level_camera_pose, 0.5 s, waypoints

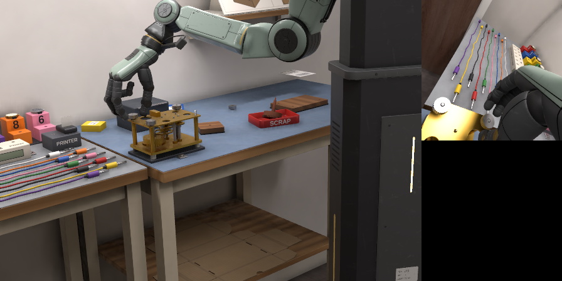R -215 395 1604, -1 100 0, -92 0 -39, 33, tips 18 29 149, 31 81 150, 8 81 149, -13 48 79. Base. Camera 510, -1 29 96, 100 4 0
R446599651499600500408500461033t500500500i500500500m500500500r500500500 B500500500

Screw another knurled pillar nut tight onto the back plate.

R446599652500600500447500415027t502503500i499499501m500499501
